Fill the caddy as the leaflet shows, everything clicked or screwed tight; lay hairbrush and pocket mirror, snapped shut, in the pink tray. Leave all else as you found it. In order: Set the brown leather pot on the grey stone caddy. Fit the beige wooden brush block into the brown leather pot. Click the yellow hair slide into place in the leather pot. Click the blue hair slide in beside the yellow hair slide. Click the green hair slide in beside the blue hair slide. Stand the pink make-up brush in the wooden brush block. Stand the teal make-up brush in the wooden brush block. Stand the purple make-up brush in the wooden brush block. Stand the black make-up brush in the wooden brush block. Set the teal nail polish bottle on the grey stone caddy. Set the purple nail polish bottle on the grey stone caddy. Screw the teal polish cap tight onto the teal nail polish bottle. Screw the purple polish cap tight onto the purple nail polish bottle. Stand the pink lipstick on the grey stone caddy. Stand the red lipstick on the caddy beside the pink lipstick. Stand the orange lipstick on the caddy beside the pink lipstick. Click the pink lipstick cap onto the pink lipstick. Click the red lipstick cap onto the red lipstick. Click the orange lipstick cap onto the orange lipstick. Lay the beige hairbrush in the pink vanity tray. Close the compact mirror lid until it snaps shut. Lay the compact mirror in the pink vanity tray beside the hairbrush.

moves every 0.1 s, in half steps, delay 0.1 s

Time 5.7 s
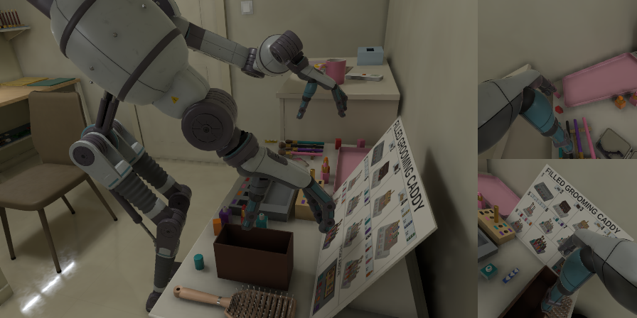C526 R516599377500600500600500498119t521486652i530630654m506630655e410464383 L564594519500600500400500503119t522514652i530370654m506370654e514567630

hold
R500492500 L500492500e489516491
R503476500e471504490 L502474499e470536473
R503456500500500497500e452506483 L502452499500500497500e455538459
R502442499e449500483 L500440500e450526453
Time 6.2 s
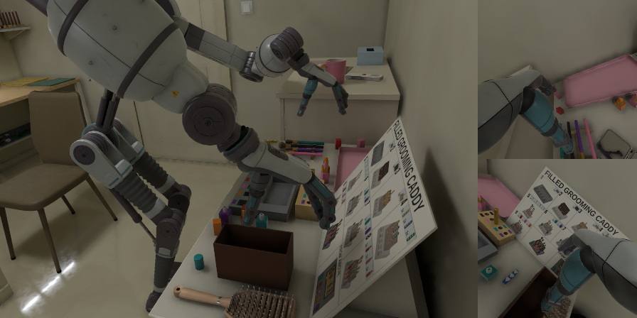C526 R516594378501600500600499498119t521486652i530630654m506630655e405465382 L565589519500600500400500503119t522514652i530370654m506370654e509572625

R499438498e457488487 L500436500e450516450
R500446500e468486490 L501448502e451506455
R500458500e478484490 L500462500e449500459
R500472500e484490487 L500476500e444500461
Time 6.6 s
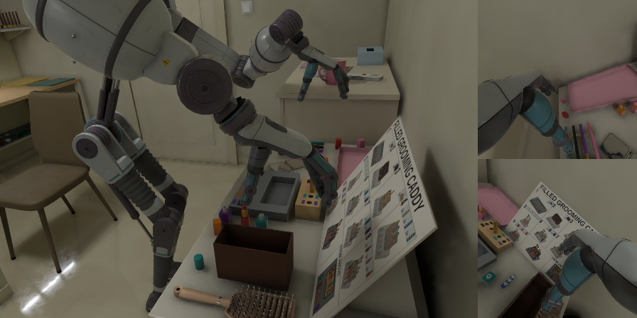C526 R516583377501600500600499498119t521486652i530630654m506630655e398463380 L565578519501600500400501503119t522514652i530370654m506370654e502574618

R498488501500500503500e488500486 L497494500501500502500e437510459
R494504500 L494510500e450524466
R497508500 Le476522481
hold
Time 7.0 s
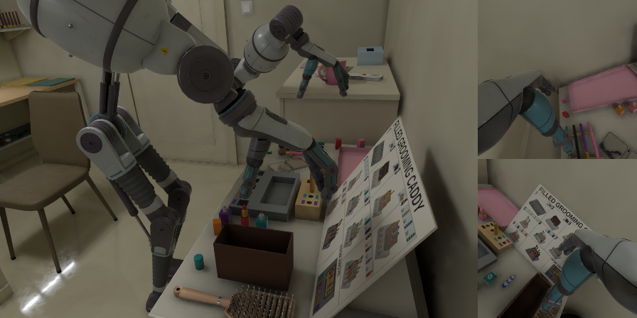C526 R515581377500600500600500498119t521486652i530630654m506630655e396462377 L564577518500600500400500503119t522514652i530370654m506370654e490575610

hold
L501496502
B499499499
B497495496
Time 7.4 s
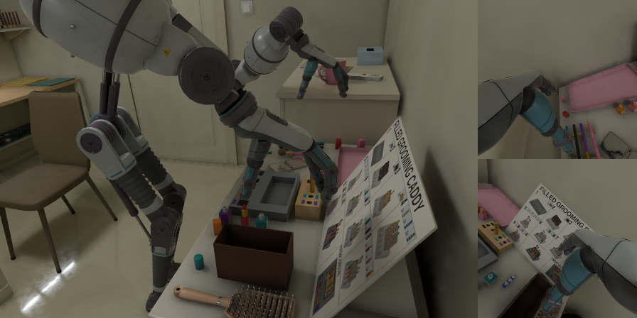C526 R516581378500600500600500498119t521486652i530630654m506630655e396462377 L564577519500600500400500503119t522514652i530370654m506370654e490577610

B494490491
B490484486
B487478482
B484473478
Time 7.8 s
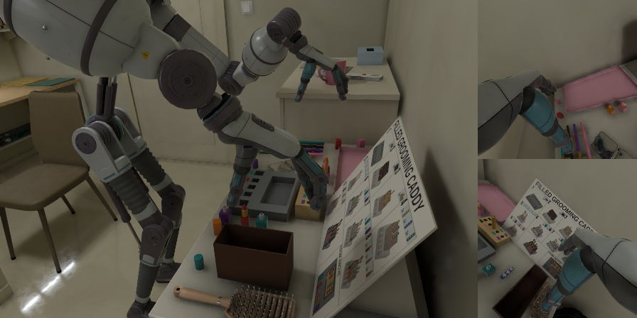C526 R508581370500600500600500495119t521486652i530630654m506630655e390462374 L560577510500600500400500506119t522514652i530370654m506370654e489577604

B481470474
B479467471
B477465469
B477463468
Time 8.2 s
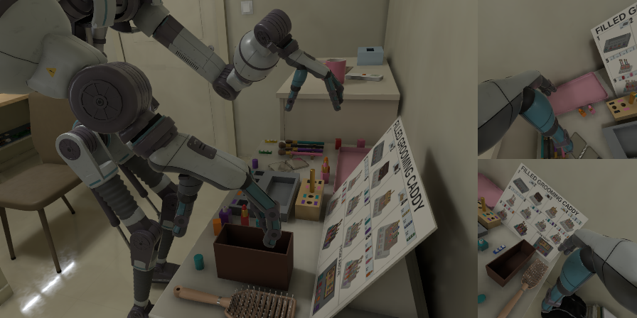C526 R486581349500600500599500487119t521486652i530630654m506630655e370462363 L548577484500600500401500514119t522514652i530370654m506370654e485577585

B476463468
B477463469
R500500500 B478465470
B480467472
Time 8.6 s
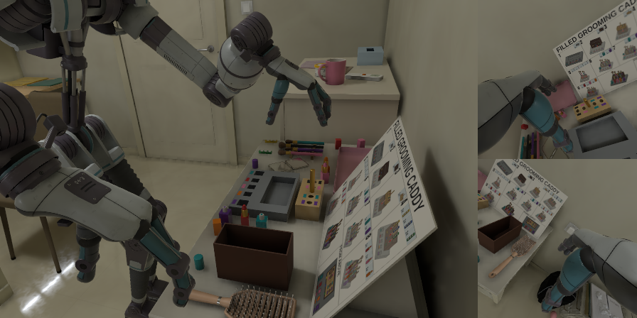C526 R457581326500600500598500478119t521486652i530630654m506630655e343462351 L531577455500600501403500523119t522514652i530370654m506370654e478577562

B482471475
B484475478
B487480482
B491485487
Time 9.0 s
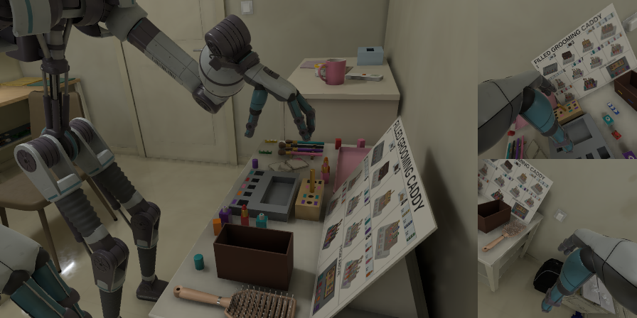C526 R433581311500600501596500472119t521486652i530630654m506630655e320462343 L517577434500600501404500529119t522514652i530370654m506370654e470577543

B494490492
hold
hold
hold
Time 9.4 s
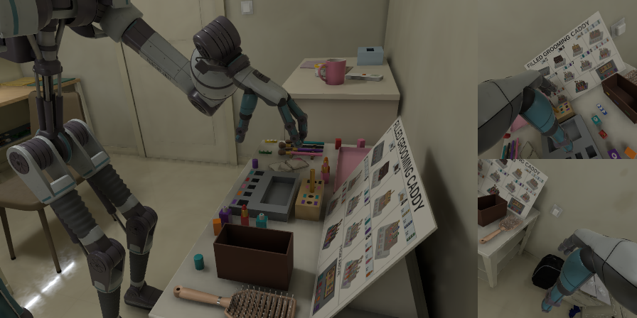C526 R426581307500600500595500470119t521486652i530630654m506630655e312462341 L512577429500600501405500531119t522514652i530370654m506370654e467577537

hold
hold
hold
hold
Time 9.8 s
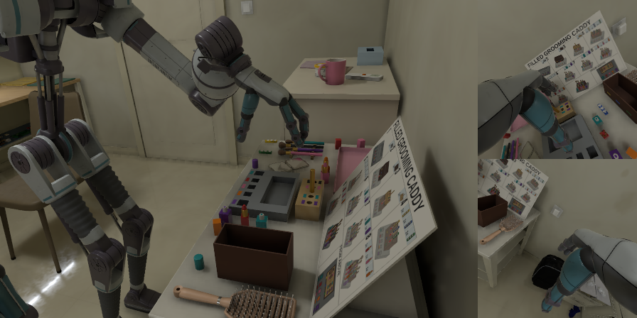C526 R427581307500600500595500470119t521486652i530630654m506630655e312462341 L513577429500600500405500531119t522514652i530370654m506370654e467577537

R504502505
R509506514501498502500
R516512525501494502500
R524518535501492502500
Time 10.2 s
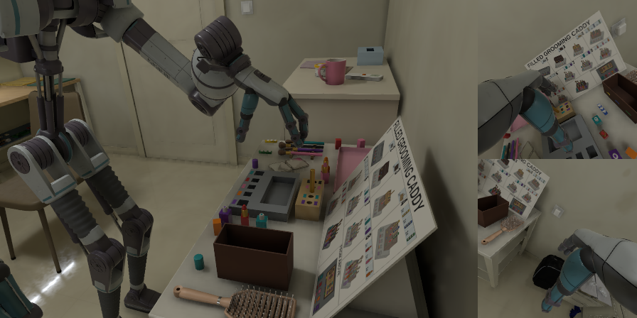C526 R428582309500600501596501471119t521486652i530630654m506630655e312463340 L513577429500600500405500531119t522514652i530370654m506370654e467577537

R533522545504490502500
R538524557504488502500
R544526568504486502500
R549526576503484503500
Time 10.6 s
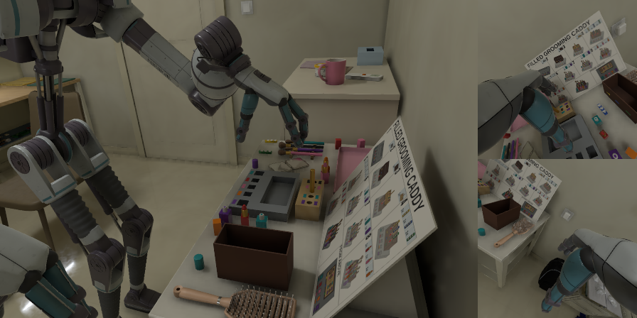C526 R434586319498600503598502478119t521486652i530630654m506630655e314469338 L513577429500600500405500531119t522514652i530370654m506370654e467577537

R553526584503482503500
R555526587503482500500
R557522588502484499500
R558516590500486497500
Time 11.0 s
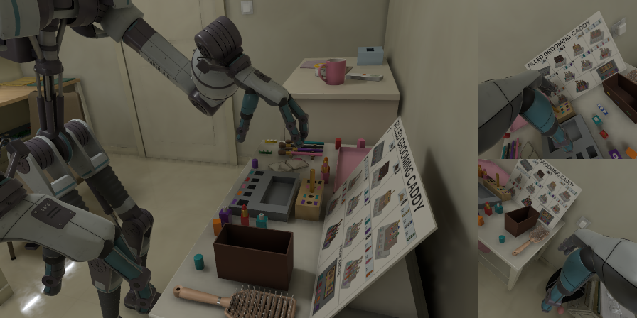C526 R445592336496600504599504490119t521486652i530630654m506630655e318484335 L513577429500600500405500531119t522514652i530370654m506370654e467577537

R558510593497486497500
R556504594499486496500
R555498593499488493500e527594504
R553494591498492491500
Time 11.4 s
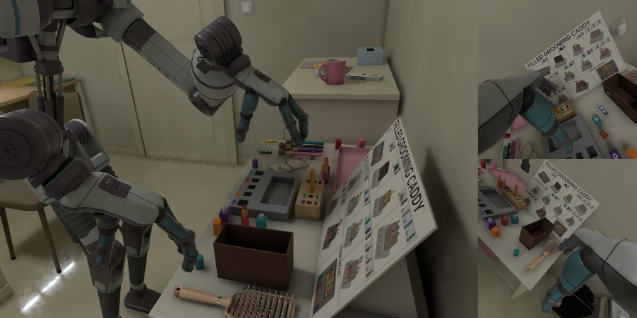C526 R457593355498600503600502500119t521486652i530630654m506630655e324502334 L513577429500600500405500531119t522514652i530370654m506370654e467577537

R550492586498496491500
R550484581498496488500e527592514
R546476573498498488500e525590518
R540476566498502488500e524586522
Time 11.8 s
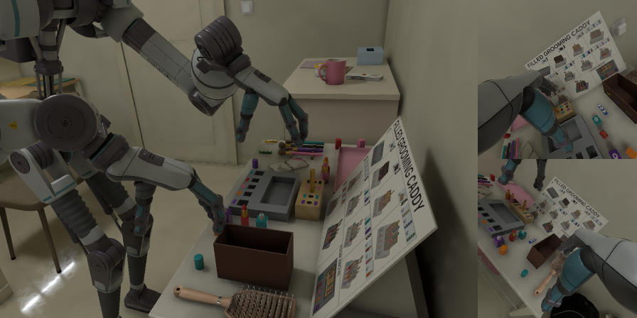C526 R468591372505600501600495503119t521486652i530630654m506630655e329521336 L513577429500600500405500531119t522514652i530370654m506370654e467577537

R538468557498504486500e522576523
R531472549500504487500e521572524
R528472542498504488500e519564523
R524470535498506488500e519556523
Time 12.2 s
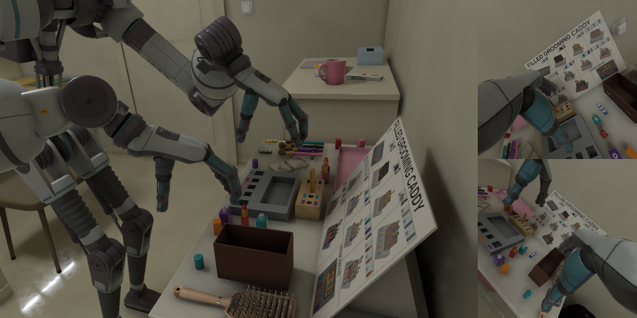C526 R475585383514599501599486501119t521486652i530630654m506630655e334538340 L513577429500600500405500531119t522514652i530370654m506370654e467577537

R520474527499506490500e515550521
R517478523501506492500e514542520
R511480517499504493500e511532517
R508484512500504494500e506524513
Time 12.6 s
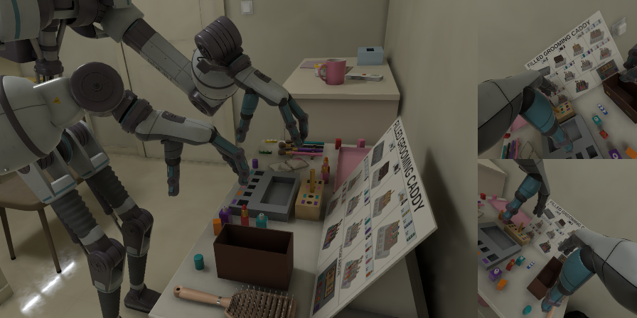C526 R479579389520598499598480497119t521486652i530630654m506630655e337548345 L513577429500600500405500531119t522514652i530370654m506370654e467577537

R504492507500502497500
R503496503
hold
hold
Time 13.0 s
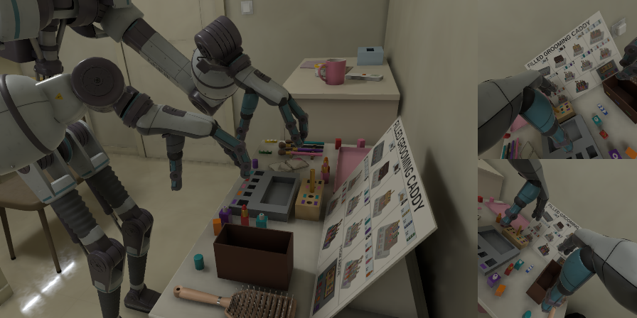C526 R480578390522597499597478495119t521486652i530630654m506630655e338551346 L513577429500600500405500531119t522514652i530370654m506370654e467577537

hold
R506504498498492501500t500502501i500498501m500498500 L498504525499502498500e516488541
R509510495498484501500t500505501i500495501m500494500 L494510552499502496500e518490577
R515516493497476503500t500508501i500492501m500491500 L492516580499504496500e503502600
R516520494497470505500t500507501i500491500m500490500 L486520595496506495500e484516608
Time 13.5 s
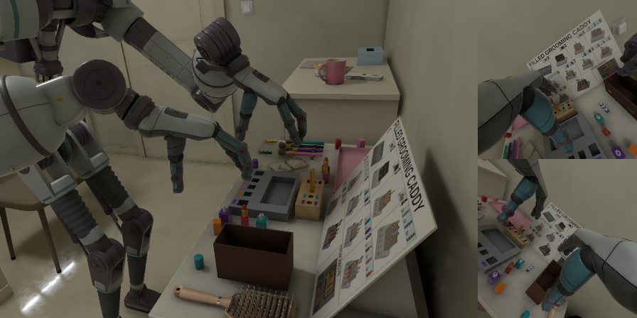C526 R481579389522598500598478501117t521489653i530627654m506628654e339550345 L512577433502600500405502532119t522514652i530370654m506370654e470575545

R519520492497466505500t500506500i500496500m500495500 L485520607496506495500e474518621
R519520489497466505500t500505500i500496500m500495500 L487522611498506494500e468514626
R521522488497464505500t500504500i500497500m500496500 L487522611498506494500e462506629
R519522489497464505500t500504500m500498500 L487522611498506494500e452504629
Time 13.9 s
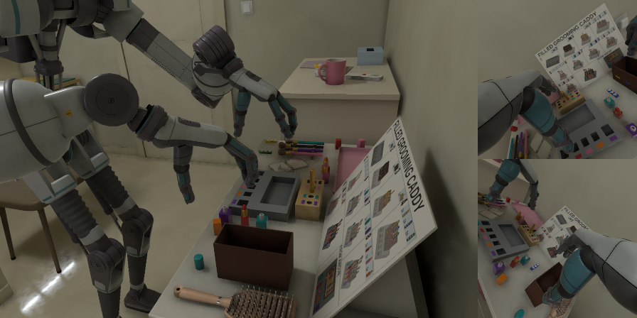C526 R485583388518598501595482524100t522498653i530618655m506618654e343545343 L510582454506600497407507536119t522514652i530370654m506370654e465579569

R521522490497464505500t500514501i500491501m500495500 L487522611498506494500e439506625
R521522490497464505500t500501500i500499500m500499500 L487524611498506494500
R519524489497464505500 L485524612498506494500
R521524490497464505500i500504499 L487522611498506494500
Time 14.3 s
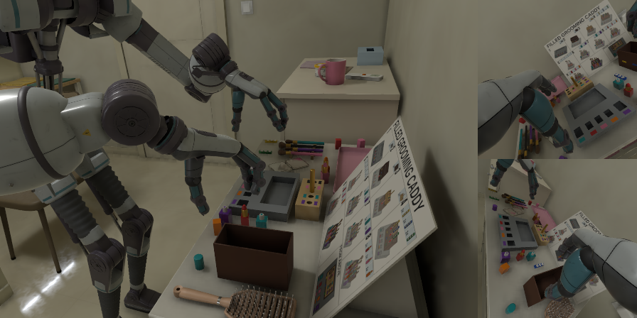C526 R489588386514599502587487548085t522507654i530611655m506614654e351545343 L507586477511599495409512540119t522514652i530370654m506370654e453579595

R521524490495464507500m500501500 L487522608498504494500
R521524490496464508500 L487522605498504494500e438438631
R521522488495464507500t500499500 L488520597496506495500
R521522490495464507500 L489516586496506495500
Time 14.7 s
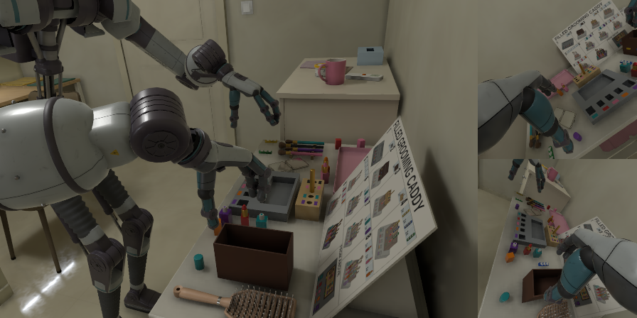C526 R493593384509600503571491569093t522501653i530615654m506615654e361549345 L504591499516598493411517543119t522514652i530370654m506370654e440570623

R521522490495466507500 L490516574497504497500
R519522492497468505500 L492514565499502496500
R516520491497470505500 L496512554499502496500
R515516493497474505500 L496508542
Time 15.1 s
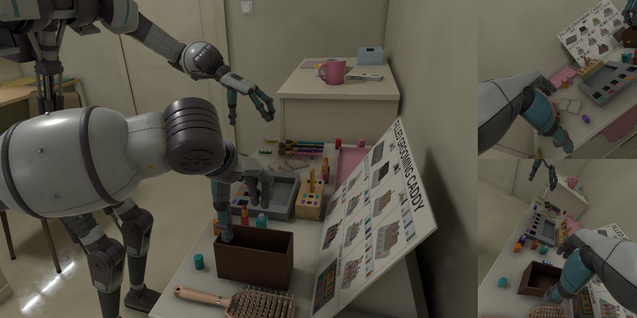C526 R496597382505600502552496585094t521501653i530615654m506615654e373551348 L502594515519598490413521545119t522514652i530370654m506370654e430556642

R513514494497476505500 L496506527
R512514495495480504500 L498502513
R512512495497484503500 L500502503
R507510496497486503500 L500500500500502500500
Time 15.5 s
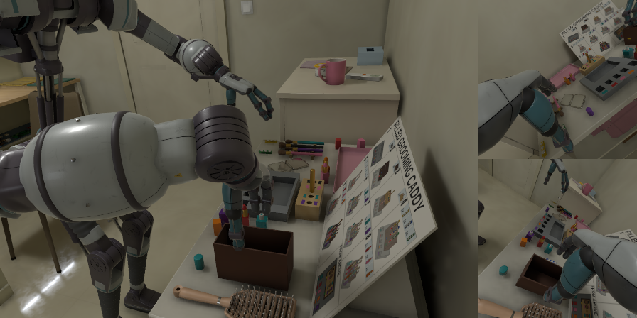C526 R499601380502600500535499594094t521501653i530615654m506615654e383552351 L502595522520597490414522546119t522514652i530370654m506370654e426549648

hold
R502502499498496501500
hold
hold
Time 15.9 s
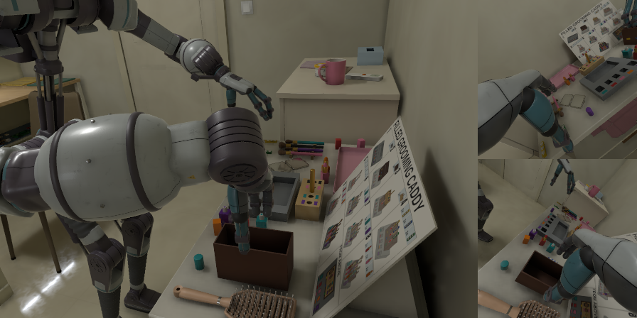C526 R500602380501600500530500595094t521501653i530615654m506615654e386552352 L502595521520597490414522546119t522514652i530370654m506370654e426548648

hold
R500518500
R500536500
R500546500
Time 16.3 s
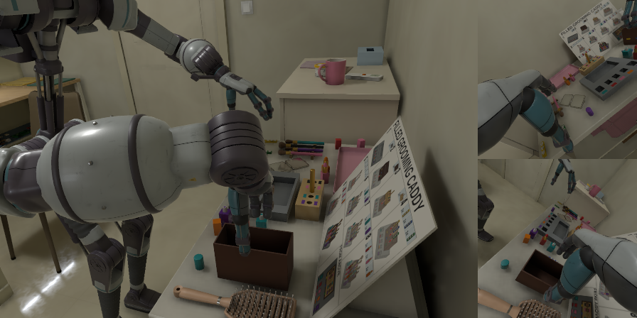C526 R500604380500600500530500596094t521501653i530615654m506615654e386552352 L502595521520597490414522546119t522514652i530370654m506370654e426548648

R500540500
R500534500
R498526501
R500514500
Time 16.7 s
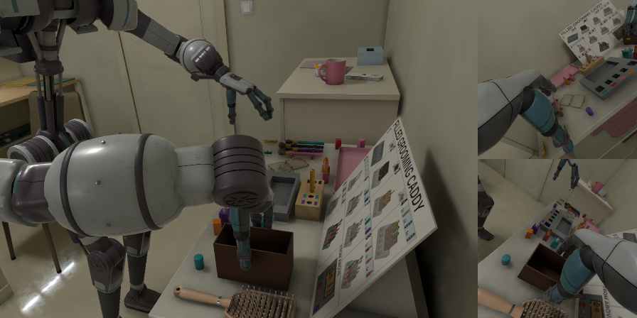C526 R500612379500600500530500595094t521501653i530615654m506615654e386555354 L502595521520597490414522546119t522514652i530370654m506370654e426548648

hold
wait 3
Rt500501500i500497500m500498500
Rt500504500i500494500m500495500
Ri500494500m500495500
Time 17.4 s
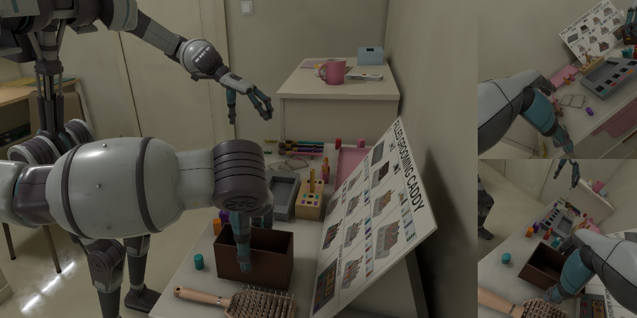C526 R500613379500600500530500595092t521501653i530613654m506614654e386556355 L502595521520597490414522546119t522514652i530370654m506370654e426548648

Rt500504500i500494500m500495500
Rt500504500i500494500m500495500
Rt500504500i500494500m500495500
Rt500504500i500494500m500495500
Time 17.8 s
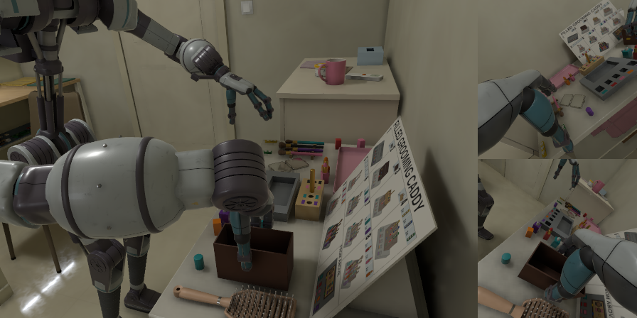C526 R500613379500600500530500595079t522506653i530605654m506607654e386556355 L502595521520597490414522546119t522514652i530370654m506370654e426548648

Rt500504500i500495500m500495500
Rt500504500i500500501m500495500
Rt500504500i500502500m500495500
Rt500505500m500495500
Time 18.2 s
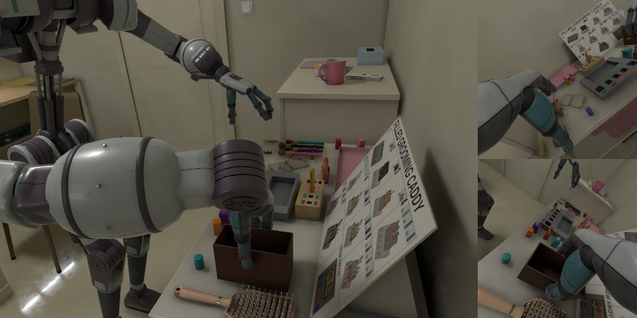C526 R500613379500600500530500595070t522511653i530602655m506601655e386556355 L502595521520597490414522546119t522514652i530370654m506370654e426548648

Rt499500500m500499500
Rt500510500i500493500m500497500
Rt501521498i500486499m500493498
Rt502529496i500482498m500490498
hold
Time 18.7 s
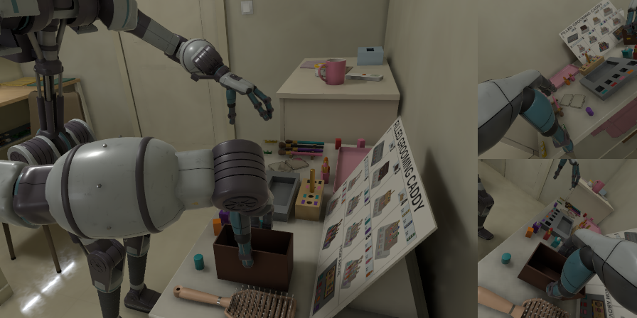C526 R500613379500600500530500595064t522515653i530599655m506600655e386556355 L502595521520597490414522546119t522514652i530370654m506370654e426548648

Rt502529495i500481497m500487497
hold
Rt501529495
hold
hold
hold
R501500502
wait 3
R500480500
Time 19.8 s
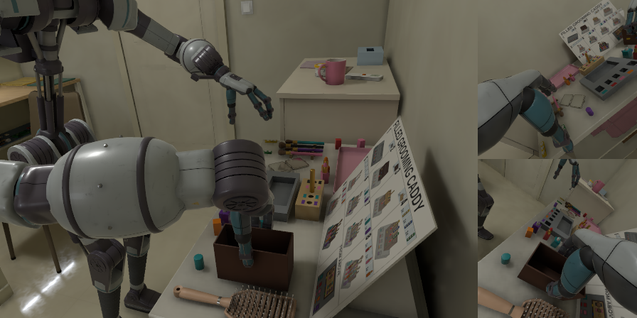C526 R500613380500600500530500595064t522515653i530599654m506599654e386556355 L502595521520597490414522546119t522514652i530370654m506370654e426548648

R500458503501498502500e505480488
R503436513500490500500
R506430526500480500500
R511436538500470500500
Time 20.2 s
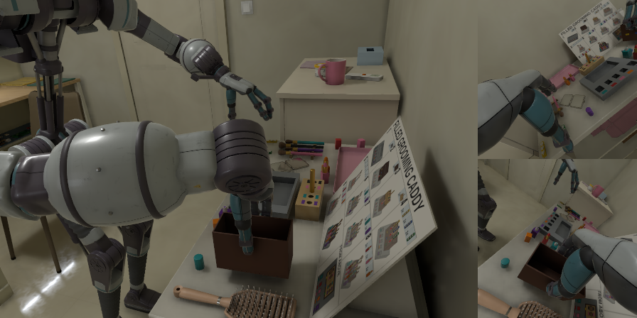C526 R501603382501600500523500597064t522515653i530599654m506599654e388552353 L502595521520597490414522546119t522514652i530370654m506370654e426548648

R516446547500464503500
R517460554500462503500
R518468558501462502500
R517476564500460500500
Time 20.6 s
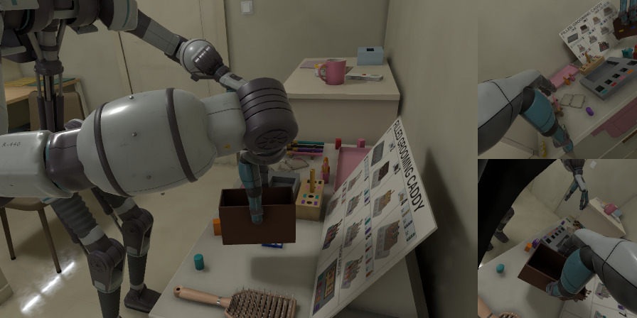C526 R503594391500600500500500600064t522515653i530599654m506599654e397550356 L502595521520597490414522546119t522514652i530370654m506370654e426548648

R520480567500460500500
R520486570498460501500
R520490570500462503500
R521494574500462500500e565490542
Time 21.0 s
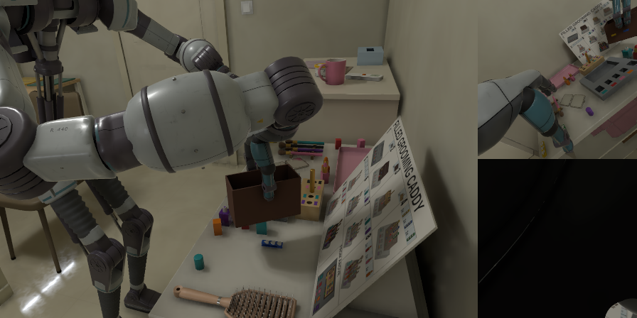C526 R507591405500600499472501596064t522515653i530599654m506599654e410549363 L502595521520597490414522546119t522514652i530370654m506370654e426548648

R521496574500460500500e564476535
R521498574500460500500e565466534 L500500500
R520500573500462500500e565462534
R521500571500462500500e565454534
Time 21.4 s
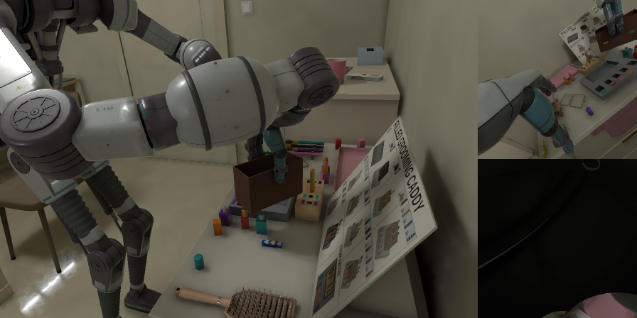C526 R512591422500600500443500582064t522515653i530599654m506599654e426543372 L502595521520597490414522546119t522514652i530370654m506370654e426548648

R520502570500462500500e565450537
R518506568500460500500e563458544
R519506565500462500500e561458548
R518512561500462500500e559460547
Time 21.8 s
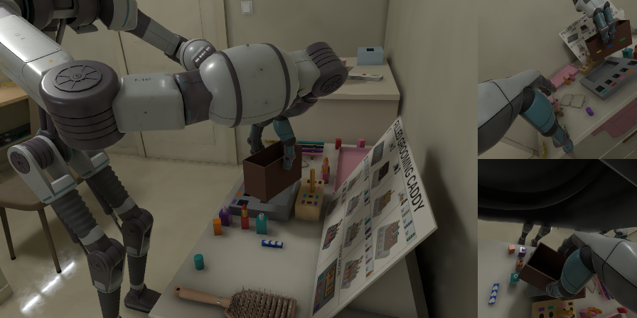C526 R515591434500600500425500566064t522515653i530599654m506599654e436536378 L502595521520597490414522546119t522514652i530370654m506370654e426548648

R517514554500464500500e551462548
R514516548500466500500e544476549
R512516542500470500500e537478544
R508520535500474500500e532478538
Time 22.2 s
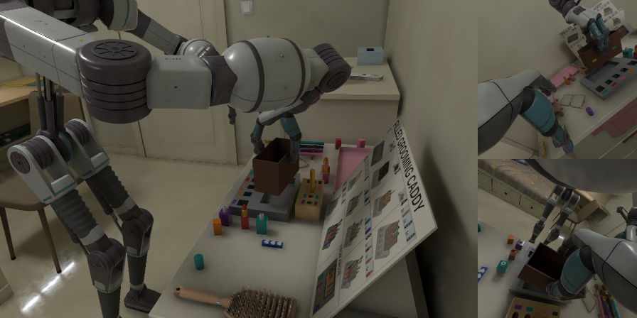C526 R519595445500600500411500545064t522515653i530599654m506599654e447529388 L502595521520597490414522546119t522514652i530370654m506370654e426548648

R508522528499478498500e524486535
R506524519499484498500e515500530
R501534510500492500500e507512520
R500526503
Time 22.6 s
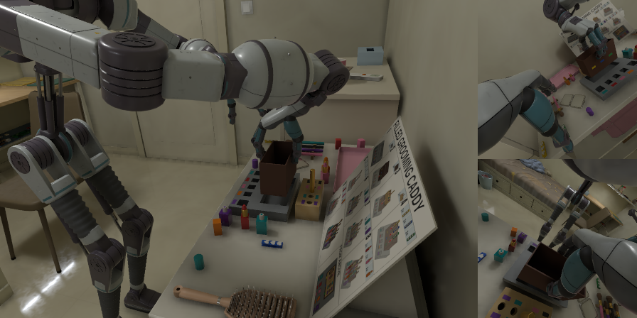C526 R520600451500600500405500532064t522515653i530599654m506599654e452527396 L502595522520597490414522546119t522514652i530370654m506370654e426548648

R500510500
hold
hold
R500500500
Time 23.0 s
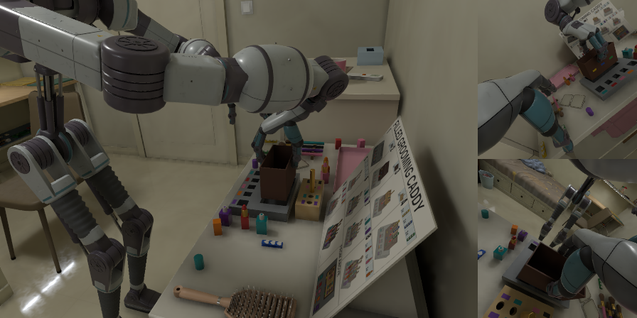C526 R520603451500600500405500531064t522515653i530599654m506599654e452528397 L502595521520597490414522546119t522514652i530370654m506370654e426548648

hold
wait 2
R500504500500498500500
R499510498
R497512500
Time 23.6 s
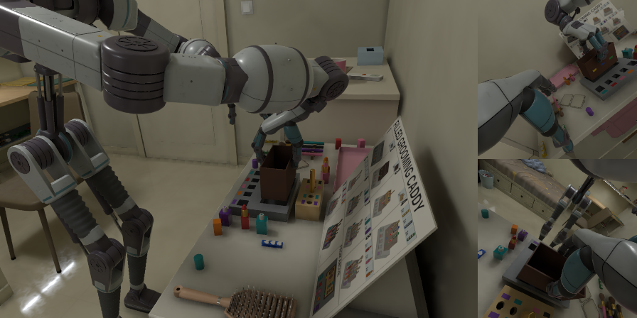C526 R520603451500600500405500531064t522515653i530599654m506599654e452528397 L502595521520597490414522546119t522514652i530370654m506370654e426548648

hold
R500504500
R500506500
R498508501
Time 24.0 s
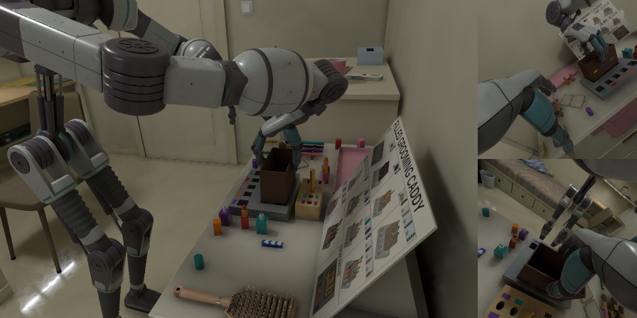C526 R520605451500600500405500531064t522515653i530599654m506599654e452529398 L502595521520597490414522546119t522514652i530370654m506370654e426548648

R500508500
R500508500
R500508500
hold
